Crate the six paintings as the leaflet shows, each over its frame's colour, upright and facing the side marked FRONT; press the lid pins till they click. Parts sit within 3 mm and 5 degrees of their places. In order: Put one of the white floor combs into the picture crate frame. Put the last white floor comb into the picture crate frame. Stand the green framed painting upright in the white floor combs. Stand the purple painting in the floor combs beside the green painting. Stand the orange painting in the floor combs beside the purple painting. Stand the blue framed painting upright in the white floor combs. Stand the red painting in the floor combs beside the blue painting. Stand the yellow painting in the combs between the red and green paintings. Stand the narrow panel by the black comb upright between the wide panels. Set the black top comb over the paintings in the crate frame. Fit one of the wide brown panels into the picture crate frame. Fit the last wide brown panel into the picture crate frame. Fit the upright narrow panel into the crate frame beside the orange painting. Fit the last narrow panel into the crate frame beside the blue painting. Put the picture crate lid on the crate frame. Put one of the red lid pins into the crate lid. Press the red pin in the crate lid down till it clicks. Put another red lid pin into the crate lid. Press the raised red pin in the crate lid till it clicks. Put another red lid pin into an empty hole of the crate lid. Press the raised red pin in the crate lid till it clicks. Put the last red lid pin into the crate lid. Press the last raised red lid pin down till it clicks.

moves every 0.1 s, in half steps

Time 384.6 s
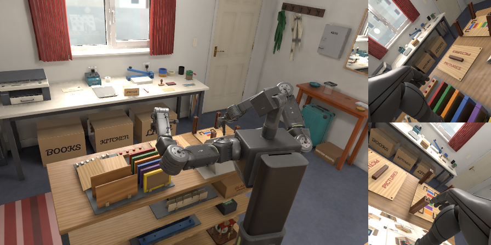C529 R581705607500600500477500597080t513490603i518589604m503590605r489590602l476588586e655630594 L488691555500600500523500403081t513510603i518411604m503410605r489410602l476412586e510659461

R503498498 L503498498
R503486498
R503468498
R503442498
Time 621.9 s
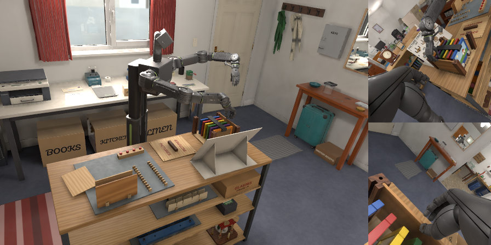C529 R608725694502600498582499557015t512526605i518553605m504553605r489554602l477555592e520673653 L620684770500600500497500600081t513510603i518411604m503410605r489410602l476412586e555652824

R496438498t500491500
R496456498t500494500
hold
hold
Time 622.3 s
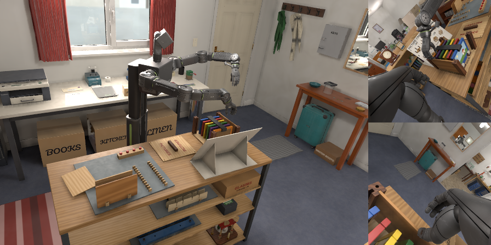C529 R608718694502600498582499557029t512518604i518561605m504561605r489561602l477562592e519669652 L620684770500600500497500600081t513510603i518411604m503410605r489410602l476412586e555652824

hold
hold
B499499499
B495493495
B488482488
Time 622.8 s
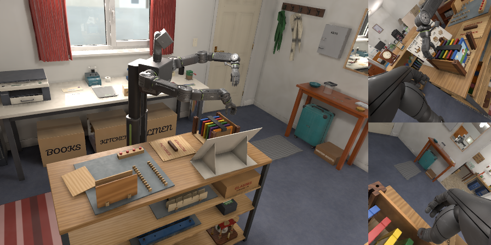C529 R607718693502600498582500557030t512518605i518561605m504561605r489561602l477563592e518669651 L620685768500600500498500600081t513510603i518411604m503410605r489410602l476412586e554652822

B480470479
B473461472
B469455468
B467453467
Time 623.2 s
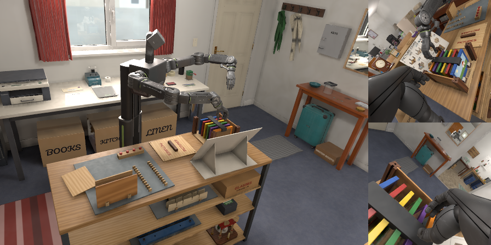C529 R586718669502600498587499550030t512518605i518561605m504561605r489561602l477563592e494669635 L604684743500600500505500600081t513510603i518411604m503410605r489410602l476412586e544652804

B469455468
B473461472
B479470478
B487481486
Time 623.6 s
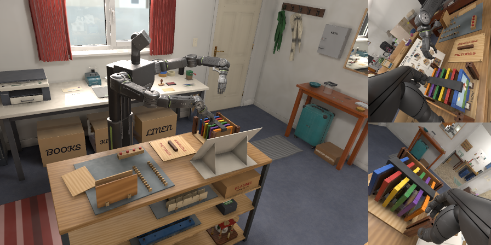C529 R561718646502600498590499543030t512518605i518561605m504561605r489561602l477563592e468669621 L585684718500600500514500599081t513510603i518411604m503410605r489410602l476412586e532652783

hold
hold
R502504503t500501500i500499500r500499500 B500500500
R482502483500506500500t500505500i500495500m500495500r500495500l500496500
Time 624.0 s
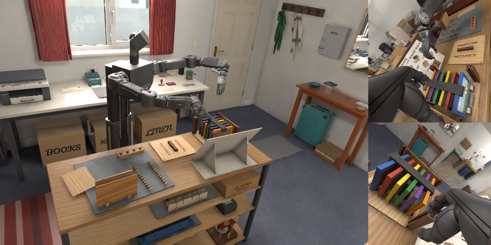C529 R560718644502600498591500542029t512518605i518561605m504561605r489561602l477563592e465669619 L585685717499600500515500599081t513510603i518411604m503410605r489410602l476412586e530652781

R453498454502514499500
R428498423502522499500i500496500r500496500l500496500
R415500403500528500500t501505499m500500499l500497500
R408504393500532500500t500501500m500499500e408480421
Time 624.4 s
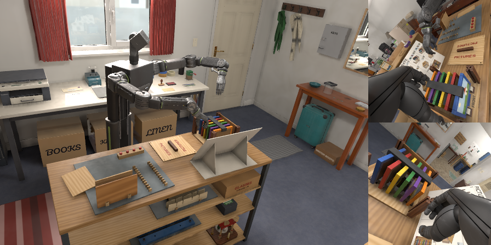C529 R550718634502600498595499532020t513524604i518556605m504556605r489556602l477558592e455668610 L583684716500600500515500599081t513510603i518411604m503410605r489410602l476412586e530652781

R403504389501534502500t500503499i500498499e399478425
R400504386501534502500t500506499i499496499m500497500
R396502384501534502500t500499500i499500500m500499500
R395504382501534502500i500501501
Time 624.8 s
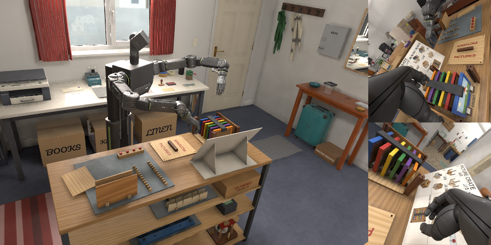C529 R535718617502600498599499514013t513528604i517553605m504554605r489556602l477557592e439666599 L584685716500600500515500599081t513510603i518411604m503410605r489410602l476412586e530652781

R396504381501536502500
R399504382501536502500e400492467 Le502498492
R399504382501536502500e400488475
R400504384500534500500
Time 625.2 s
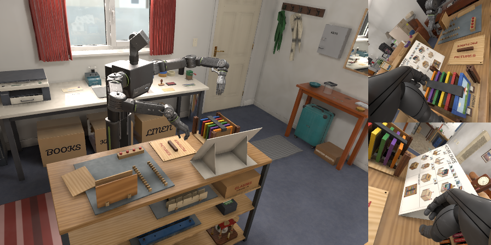C529 R519719597501600498600499495018t513524604i518555606m504555605r489556602l477557592e421665593 L584684716500600500515500599081t513510603i518411604m503410605r489410602l476412586e530652781

R399504385500534500500
R397504383498534501500
R397504383499536503500
R397504383501536502500
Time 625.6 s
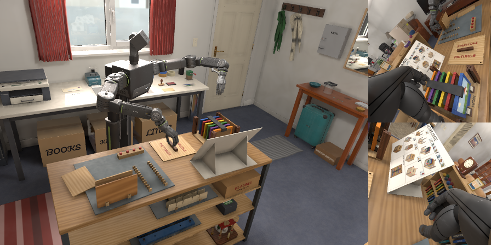C529 R503719579500600498597499476018t513524604i518555606m504555605r489556602l477557592e406665591 L584684716500600500515500599081t513510603i518411604m503410605r489410602l476412586e530652781

R399504385501536502500
R399504385500536500500
R399504385500536500500e443498504
R400502384500534500500e450496504
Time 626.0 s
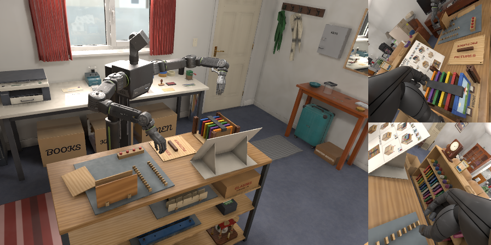C529 R487720560500600499590500457018t513524604i518555606m504555605r489556602l477557592e395666591 L584684716500600500515500599081t513510603i518411604m503410605r489410602l476412586e530652781

R400502384500534500500e461496506
R400502384500536500500e468498506
R397504383498536501500
R399504385498536501500
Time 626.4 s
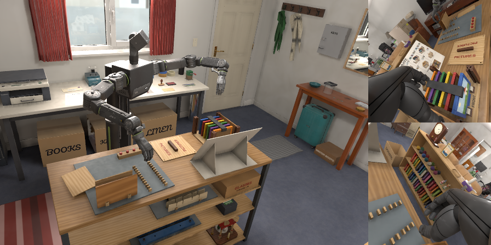C529 R472720541500600500580500440018t513524604i518555606m504555605r489556602l477557592e388666592 L584684716500600500515500599081t513510603i518411604m503410605r489410602l476412586e530652781

R399504385498536501500
R399502385500536500500
R400504386500534500500
R405506390500534500500
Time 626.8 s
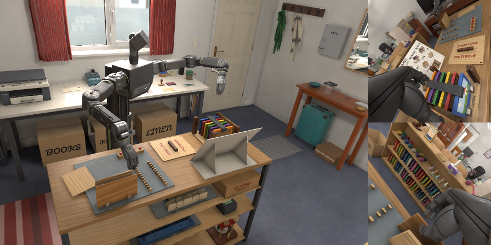C529 R455720523500600500567500426018t513524604i518555606m504555605r489556602l477557592e388667593 L584684716500600500515500599081t513510603i518411604m503410605r489410602l476412586e530652781

R414512401498530501500
R434520424498524501500
R454524449498516501500
R475520473
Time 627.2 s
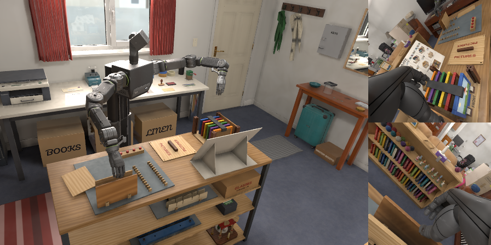C529 R444723509500600500556500417018t513524604i518555606m504555605r489556602l477557592e393669592 L584684716500600500515500599081t513510603i518411604m503410605r489410602l476412586e530652781

R488512489
hold
hold
hold
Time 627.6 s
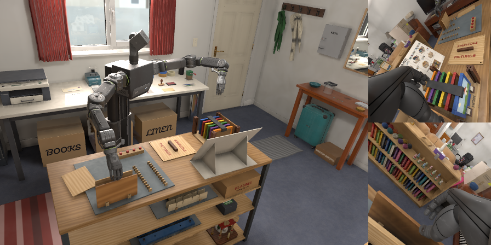C529 R442724507500600500555500416018t513524604i518555606m504555605r489556602l477557592e395670591 L584684716500600500515500599081t513510603i518411604m503410605r489410602l476412586e530652781

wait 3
R503500505
R504500507
hold
hold
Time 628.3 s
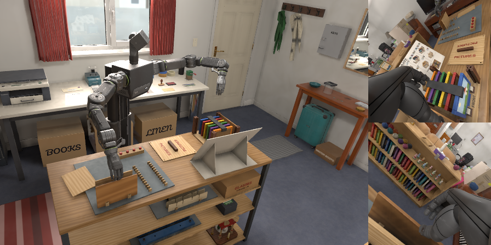C529 R443724507499600500555500416018t513524604i518555606m504555605r489556602l477557592e395670591 L584684716500600500515500599081t513510603i518411604m503410605r489410602l476412586e530652781

hold
hold
R494512502
R490524499500502500500
R490534499
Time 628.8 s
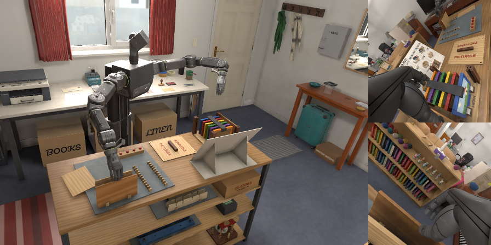C529 R442726507500600500555500416018t513524604i518555606m504555605r489556602l477557592e395670591 L584684716500600500515500599081t513510603i518411604m503410605r489410602l476412586e530652781

R490538499
R493536500
R496530501
R497520502
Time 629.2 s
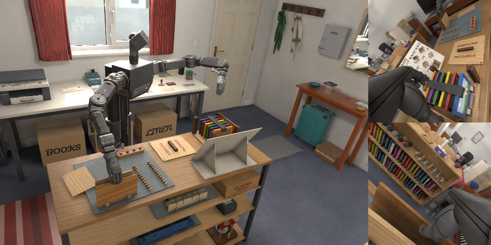C529 R441731507499600500554500416018t513524604i518555606m504555605r489556602l477557592e396673591 L584684716500600500515500599081t513510603i518411604m503410605r489410602l476412586e530652781

hold
hold
Rt500502500i500496499m500498500r500497500l500497500
Rt500504500i500494499m500496500r500495500l500494500
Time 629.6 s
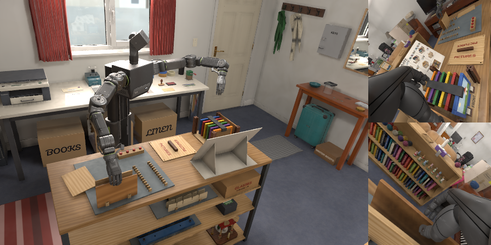C529 R441733507499600500554500416017t513524604i518554606m504554605r489555602l477557592e396673591 L584684716500600500515500599081t513510603i518411604m503410605r489410602l476412586e530652781

Ri500494500m500496500r500495500
Rt500503500m500495500r500494500l500494500
Rt500503500i500496500m500495500r500494500l500494500
Rt500503500i500495500m500495500r500494500l500494500
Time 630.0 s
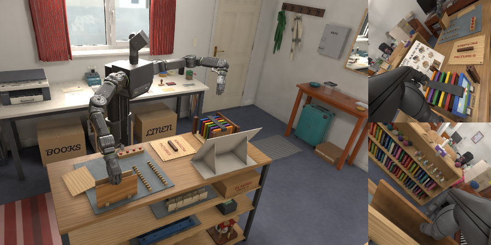C529 R441733507499600500554500416007t513528604i518548605m504549605r489548602l477549592e396673591 L584684716500600500515500599081t513510603i518411604m503410605r489410602l476412586e530652781

Rt500503500i500495500m500495500r500494500l500495500
Ri500495500m500495500
Ri500498499m500500499r500498499l500496500
Rt501507498i499497498m500500499r501498499
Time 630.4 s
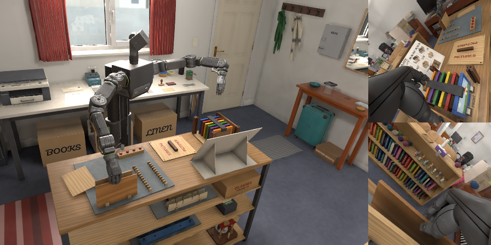C529 R441733507499600500554500416004t513528605i518544606m504544605r489544603l477544592e396673591 L584684716500600500515500599081t513510603i518411604m503410605r489410602l476412586e530652781

Rt501511497i499496498
Rt501511496i500498498
Rt501513496i500496498m500497499l500498500
Rt501511497
hold
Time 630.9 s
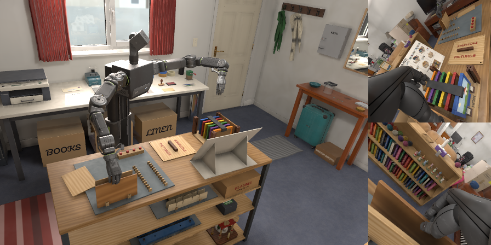C529 R441733507499600500554500416002t513529605i518543606m504544604r490544603l477541592e396673591 L584684716500600500515500599081t513510603i518411604m503410605r489410602l476412586e530652781

Rm500499500
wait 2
R499486503e502486496
R499466503
R498434501
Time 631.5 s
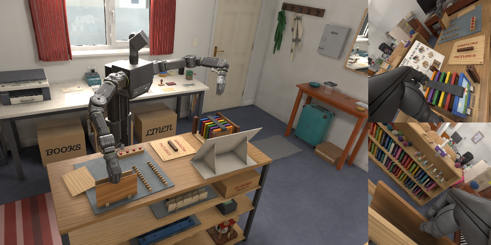C529 R441731507499600500554500416002t513529605i518543606m504544605r490544603l477540592e396672591 L584684716500600500515500599081t513510603i518411604m503410605r489410602l476412586e530652781

R497406502
R495380503
R498364504
R500358507
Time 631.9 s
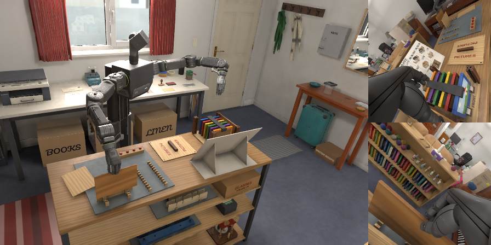C529 R441714507499600500554500416002t513529605i518543606m504544605r490544603l477540592e393666592 L584684716500600500515500599081t513510603i518411604m503410605r489410602l476412586e530652781

R506360513502498499500
R519384533502492499500
R534412556500484500500
R555446584499476498500e465482509
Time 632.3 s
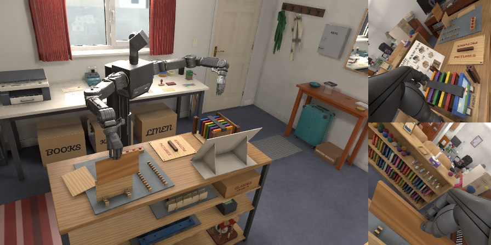C529 R444695510500600500557500418002t513529605i518543606m504544605r490544603l477540592e391661592 L584684716500600500515500599081t513510603i518411604m503410605r489410602l476412586e530652781

R569470603500470500500t501512496i500497498m500498499r499500500
R581488617502466499500
R586498625502464499500
R588502627502464499500
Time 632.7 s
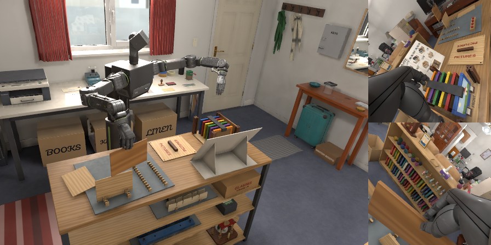C529 R456691527500600500570500429002t513529605i518543606m503544605r489544603l477540592e385660593 L584684716500600500515500599081t513510603i518411604m503410605r489410602l476412586e530652781

R589502628502464499500r501498499
R589502628502464499500
R589502628503464498500
R589502628504464499500
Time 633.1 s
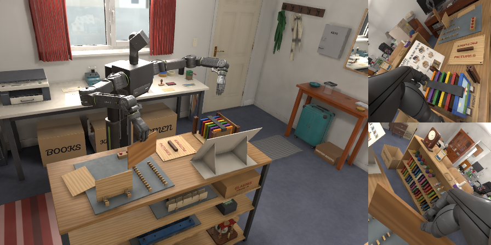C529 R470691546500600500582500443002t513529605i518543606m503544605r489544603l477540592e385661593 L584684716500600500515500599081t513510603i518411604m503410605r489410602l476412586e530652781

R589502628504462499500e536488493
R589502626503462501500e543480493
R589502626502462499500r500499500e552482492
R588502627502464499500e564484492
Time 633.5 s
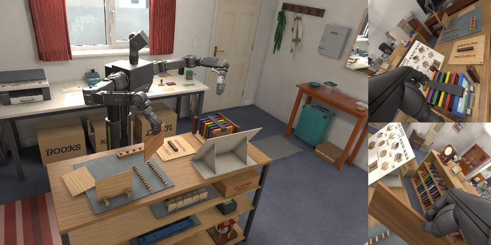C529 R485690565500600501592500461002t513529605i518543606m503544605r489544603l477540592e391659592 L584684716500600500515500599081t513510603i518411604m503410605r489410602l476412586e530652781

R589502628502464499500e568482494
R588502627502464499500e576482496
R588500627502464499500
R586500625503464501500
